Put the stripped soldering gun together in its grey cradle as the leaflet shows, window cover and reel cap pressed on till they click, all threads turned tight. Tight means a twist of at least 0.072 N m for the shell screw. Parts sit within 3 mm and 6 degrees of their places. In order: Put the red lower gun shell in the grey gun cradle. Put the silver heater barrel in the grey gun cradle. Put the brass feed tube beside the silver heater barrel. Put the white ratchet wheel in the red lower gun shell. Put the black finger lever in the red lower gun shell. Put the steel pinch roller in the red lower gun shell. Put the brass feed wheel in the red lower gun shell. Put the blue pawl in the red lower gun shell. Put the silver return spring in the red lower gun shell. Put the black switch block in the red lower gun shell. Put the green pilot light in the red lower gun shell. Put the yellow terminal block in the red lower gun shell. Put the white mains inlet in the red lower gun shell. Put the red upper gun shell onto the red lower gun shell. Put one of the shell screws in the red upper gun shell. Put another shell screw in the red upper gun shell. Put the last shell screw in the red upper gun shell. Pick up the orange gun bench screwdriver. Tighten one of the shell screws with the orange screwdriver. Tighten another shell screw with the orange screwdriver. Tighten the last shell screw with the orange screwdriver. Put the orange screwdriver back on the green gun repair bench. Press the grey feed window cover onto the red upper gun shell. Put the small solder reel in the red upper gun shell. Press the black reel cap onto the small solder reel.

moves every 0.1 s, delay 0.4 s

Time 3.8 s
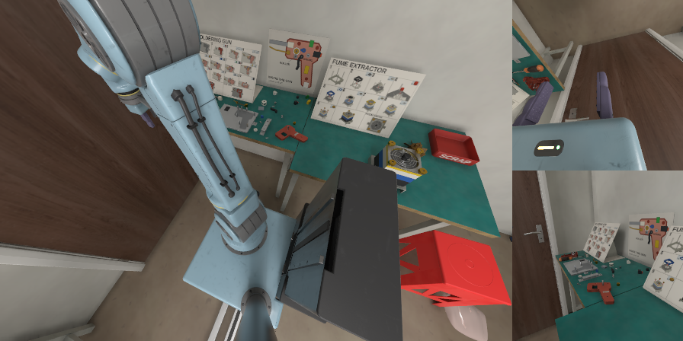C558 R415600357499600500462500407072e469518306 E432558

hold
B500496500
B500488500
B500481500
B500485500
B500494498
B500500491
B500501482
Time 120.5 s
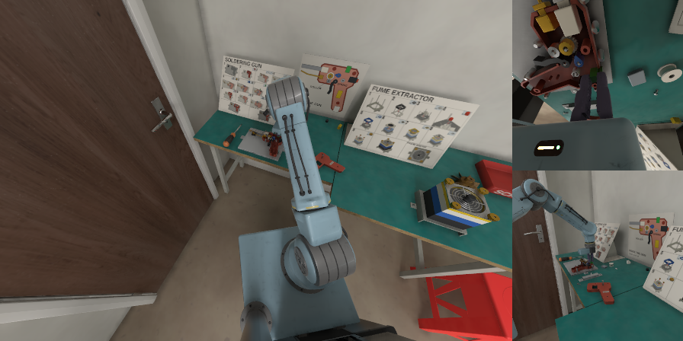C555 R531661424499600502539498592009e520568355 E491555

hold
hold
R500500500500500500510
R500500500500500500505
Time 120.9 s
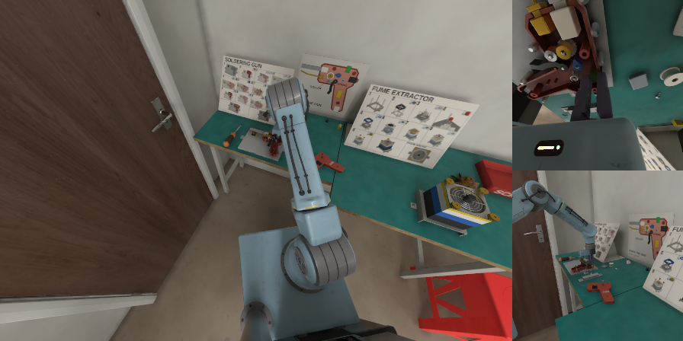C555 R531664424499600502539499592009e520569356 E491555

hold
hold
hold
R500498501
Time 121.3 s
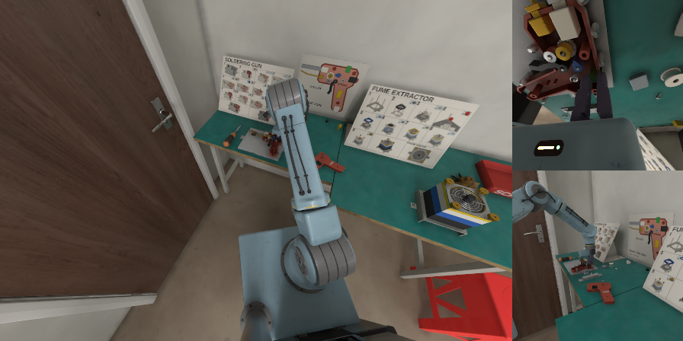C555 R531664424499600502539499592015e520569356 E491555

R500496501
R500492501
R502489501500499499500
R508488501497494497500
R516489502494486494509
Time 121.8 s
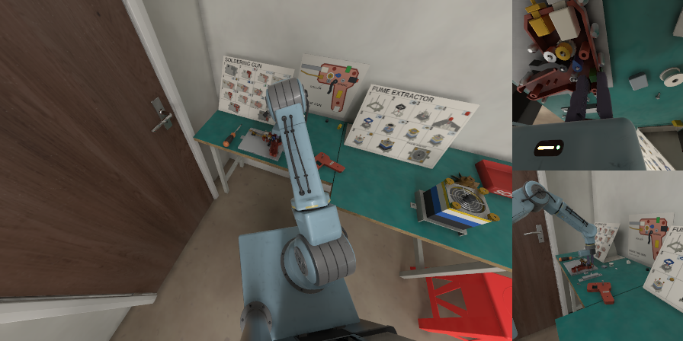C555 R531663424499600502539498592014e520569356 E491555

R526494504490478491500
R533499505488473488500
R536502505486470487500
R535501505486469487500
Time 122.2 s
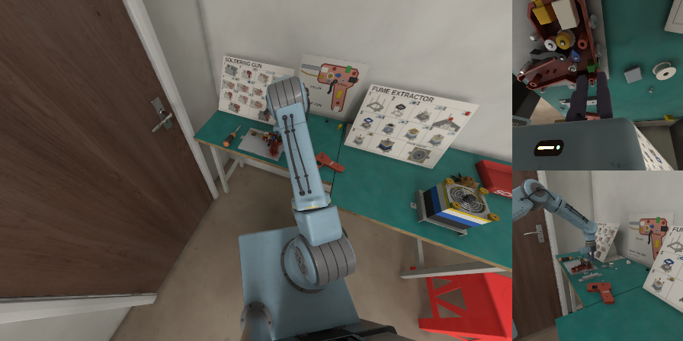C555 R534658425504600498530501595015e521569356 E491555

R535501506486469488500
R536501506485470488500
R535500507484470488500
R533500507484470489500
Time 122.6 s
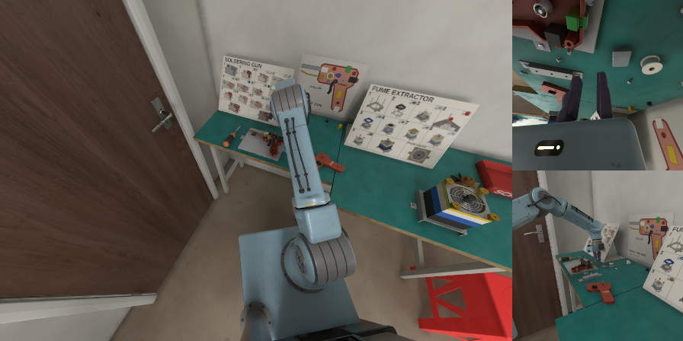C555 R549658427526595485489518598023e525578361 E491555

R533500507484470490500
R533500507483470490500
R531500507483471489500
R530500507482471489500
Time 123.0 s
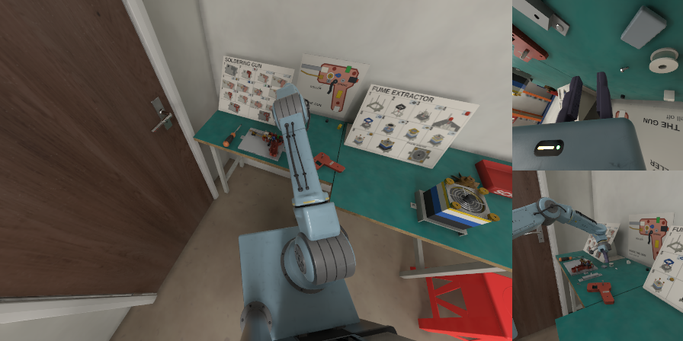C555 R564658430549585481453544577023e527586365 E491555

R529500507481471490500
R528500508481471491500
R528500508480471490500
R527500507480472490500
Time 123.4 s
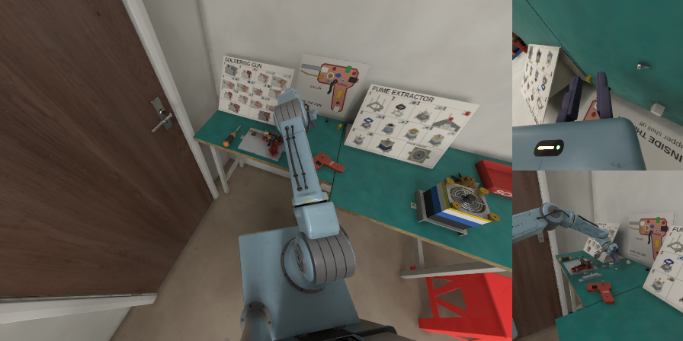C555 R578658433569571487437568536023e529591366 E491555

R526500507480473490500
R525500507480473490500
R524500507479473490500
R522500507480475490500
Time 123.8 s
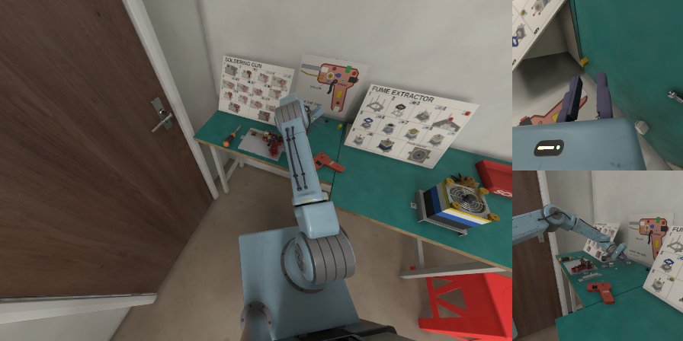C555 R590658436582558500443581487023e530592367 E491555

R514500504488484494500
R504501501496494498500
hold
hold
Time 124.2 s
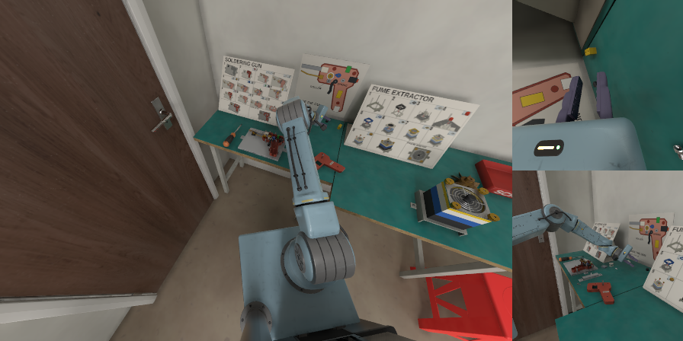C555 R601657439587547516469577444023e531592367 E491555

R509500503491490496500
R518500506482479491500
R523501507478474489500
R521502507477474489500
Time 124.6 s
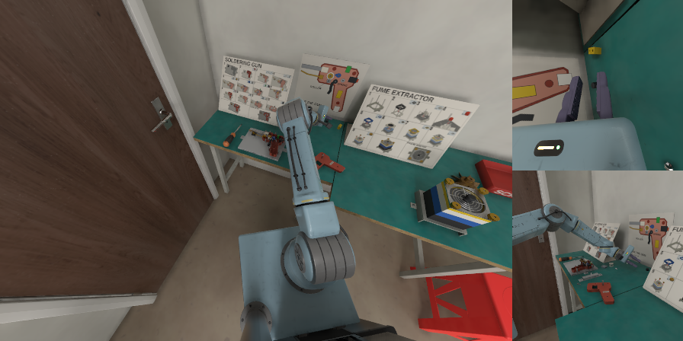C555 R602657440587546519474575439023e531592367 E491555

R520501507477475489500
R520501507478475489500e507502501
R519501506479476489500e506505502
R518501506480477489500e499511502
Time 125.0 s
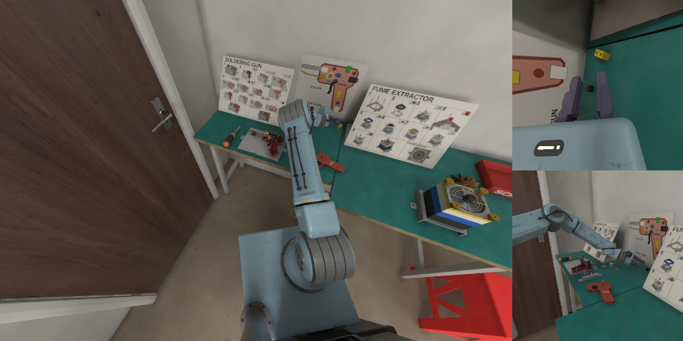C555 R610658443584542535509554416023e533592367 E491555

R515502505483480491500
R513504503486485493500
R515503503489488494500
R512502503493491496500e529488497
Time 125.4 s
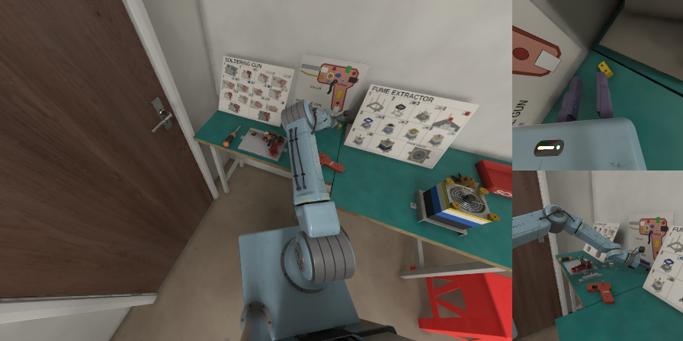C555 R619658445575542551547520414023e535595368 E491555

R509502502e522493498
R505502501e512498499
R502501501
R501500500
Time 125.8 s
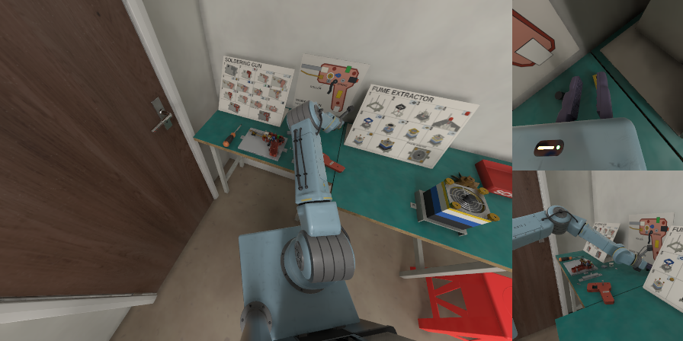C555 R624659446569544557563501422023e544593367 E491555

hold
hold
hold
hold
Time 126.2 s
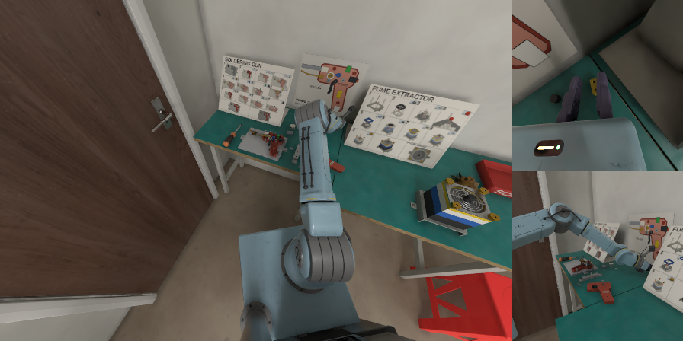C555 R626660447569544557564501423023e547592367 E491555

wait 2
R500501500
R500503500
R500505500
R500506500
R500506501
R500506501
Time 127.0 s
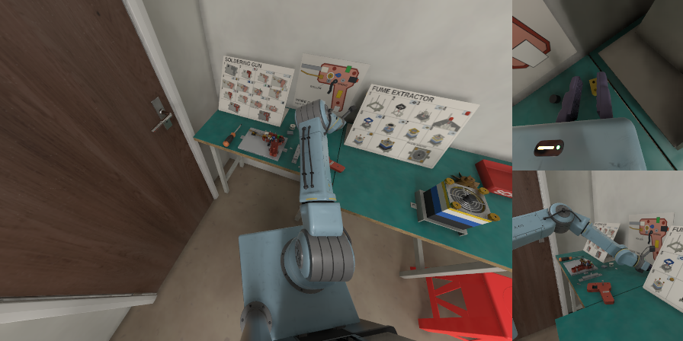C555 R626660447569544557564501423023e547593367 E491555

R500506500
R499506501
R498506502
R498504502
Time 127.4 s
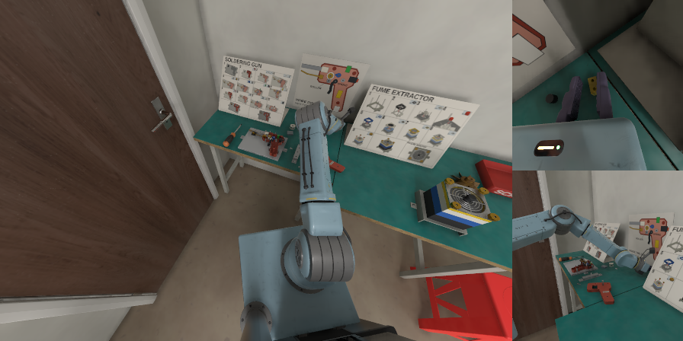C555 R626663447569544557564501423023e548595367 E491555

R499502501
hold
hold
hold
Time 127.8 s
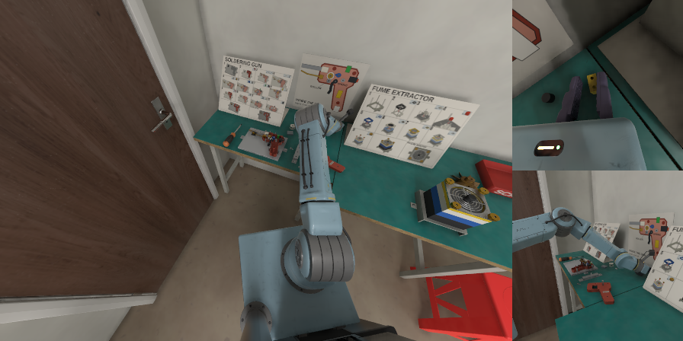C555 R626665447569544557564501423023e547597368 E491555

hold
hold
R500500500500500500477
hold
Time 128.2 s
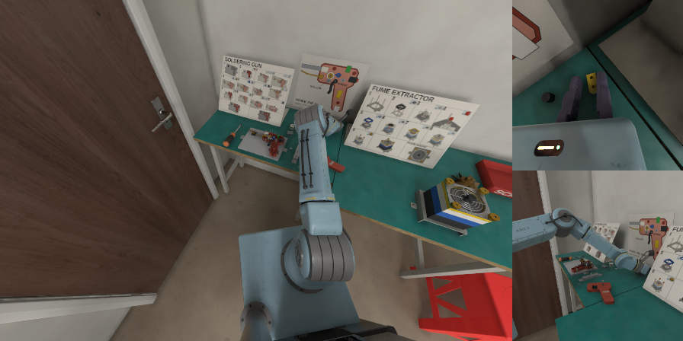C555 R625666448569544557564501423023e547597368 E491555

hold
hold
hold
hold
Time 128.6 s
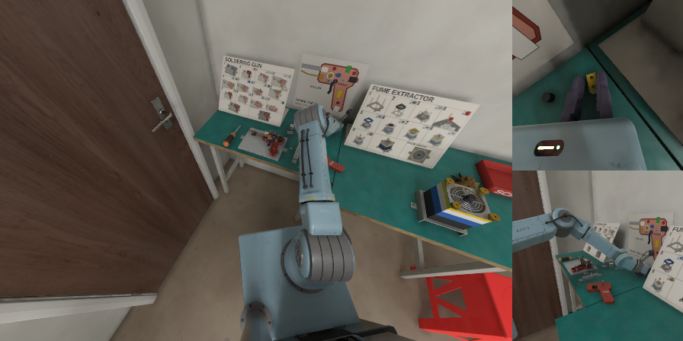C555 R625665448569544557564501423013e547597368 E491555

R499490498
R495481496
R482481490500499501500
R468489485499497501500
R455491481499494500500
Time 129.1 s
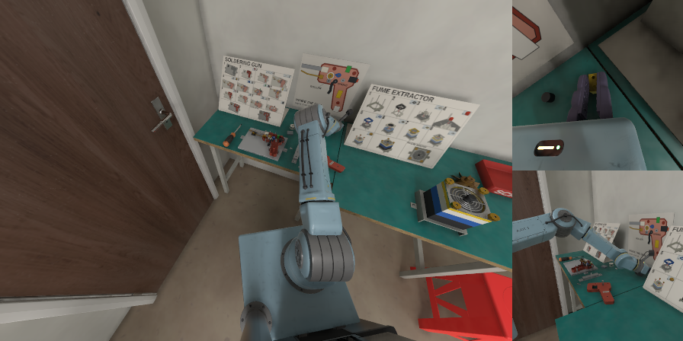C555 R625665447569545557564501423013e547596368 E491555

R448492479499493500500
R446493478499493501500
R444494478499492501500e474471485
R445494478499492501500e472474485
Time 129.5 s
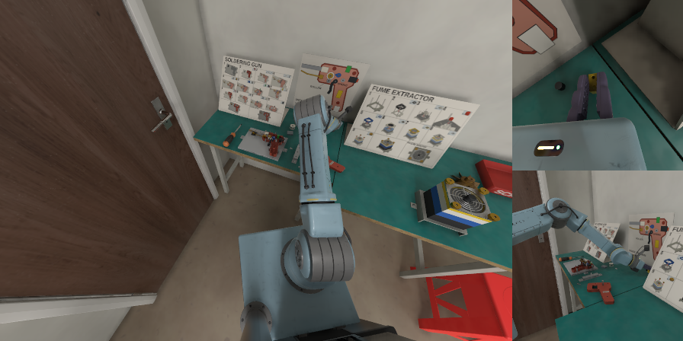C555 R615658443567545559566501425013e542581364 E491555

R445494478500493500500
R445495478500493500500
R446497479500492500500
R446498478500492500500
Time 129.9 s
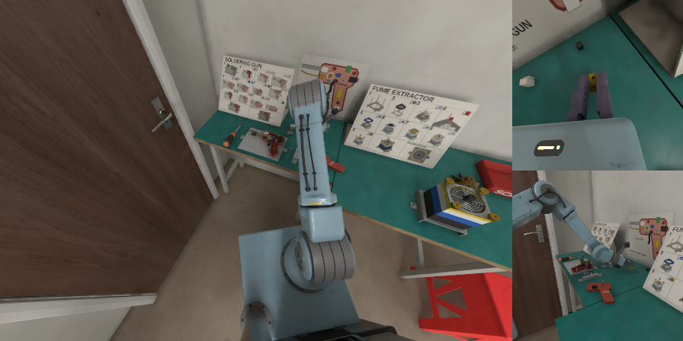C555 R592656433559546566575501433013e531568357 E491555

R446499478500493500500
R445500479500493500500
R445500479501493499500e467494483
R446501478501493499500e466497482
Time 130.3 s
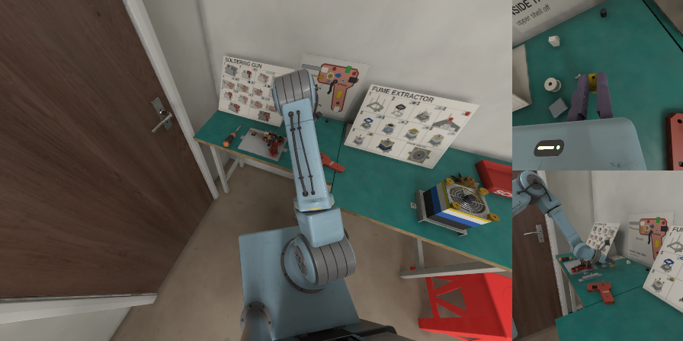C555 R568654423550546573582501443013e520560350 E491555

R447502478500493499500e468498483
R456507482500493500500e473502488
R467512487501495500500e479508495
R481513493
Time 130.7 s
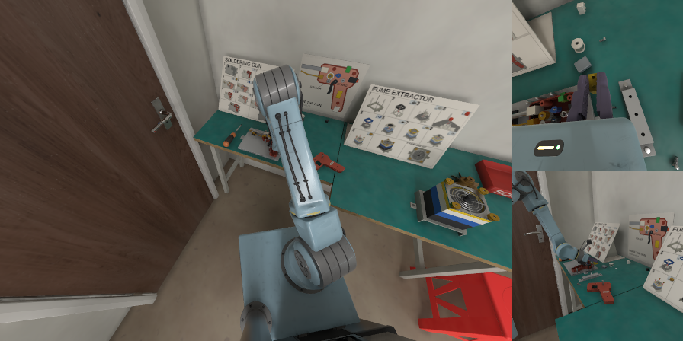C555 R544654414542546578588501452013e506557343 E491555

R494510497
R500506500
R501503500
hold
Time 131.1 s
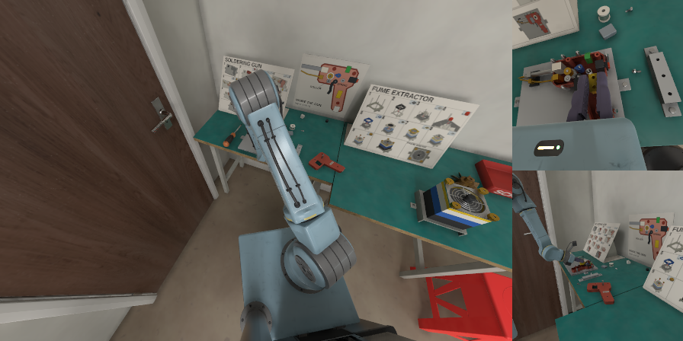C555 R527657407536545582592501460013e497559340 E491555

hold
hold
hold
hold
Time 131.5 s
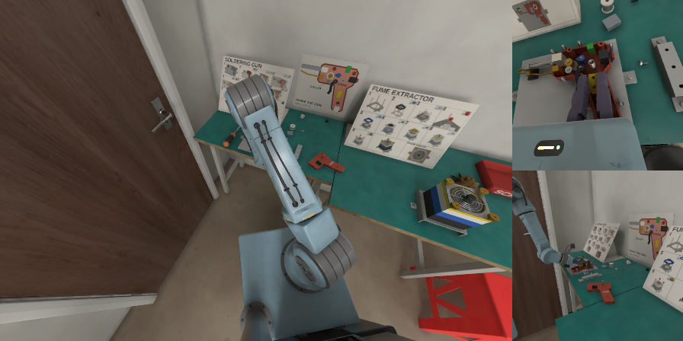C555 R526659407536545582592501460013e497561341 E491555

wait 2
R500501501
R500501501500499500500
R500502501
R500502500
R500503500
R500502500
R500503500
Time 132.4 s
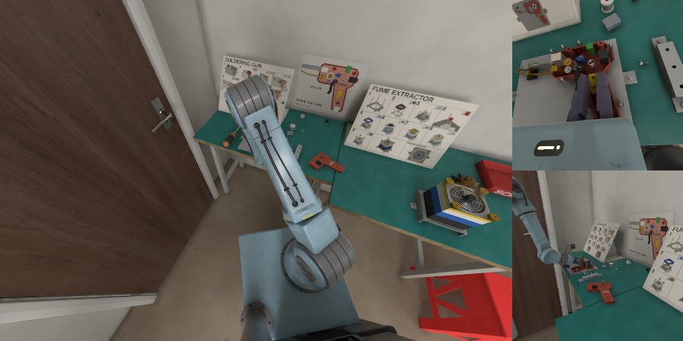C555 R526660407535545582592501460013e497561341 E491555

R500504500
R500504500
hold
hold
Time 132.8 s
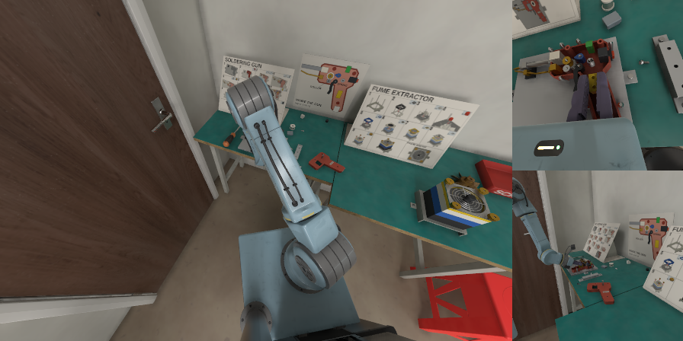C555 R526661407535545582592501460013e496562342 E491555

hold
R500500500500500500510
R500500500500500500505
hold
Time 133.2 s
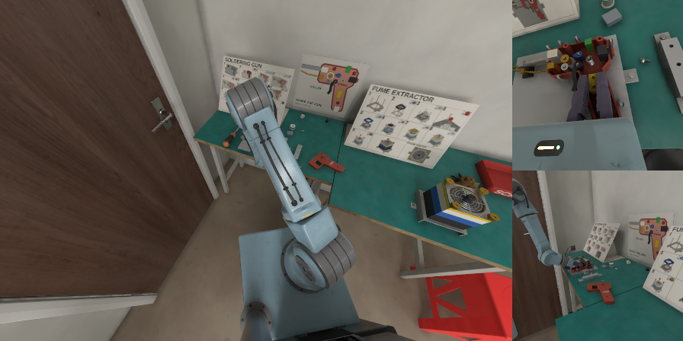C555 R526662407535545582592501460013e496563342 E491555

hold
R500499500
R501498500
R501494500
R501490500
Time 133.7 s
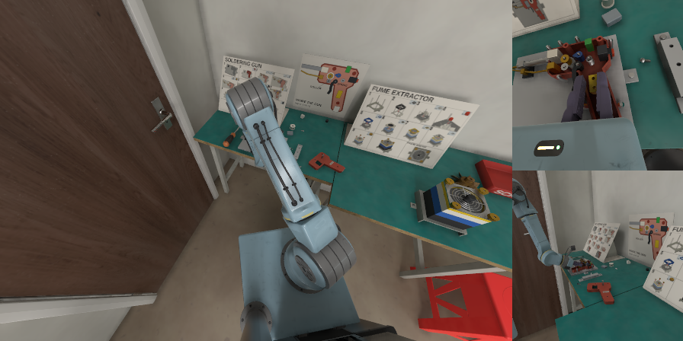C555 R526662407535545582592501460018e496563342 E491555

R506487503498503499500
R516487508495508498500
R524491513493512497509
R530497516491514496500
